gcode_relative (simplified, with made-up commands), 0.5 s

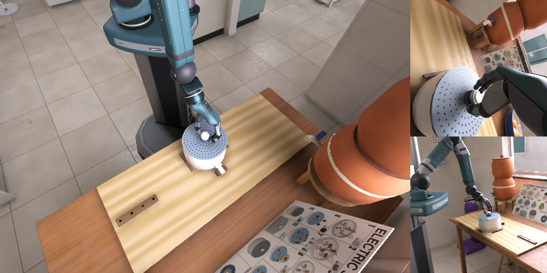R 367 345 142, 32 -10 -94, 30 95 0, 37, tips 15 21 124, 24 73 125, 6 73 125. Base. Camera 732 419 748, -51 -10 -86, -23 97 2

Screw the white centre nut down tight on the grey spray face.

G91 G1 X0.0 Y0.0 Z0.0 A0.0 B0.0 C0.0 S9.8
M100 (thumb) 1.7 22.6 -5.8
M100 (index) -1.3 -13.5 -2.2
M100 (middle) 0.0 -11.8 -2.7
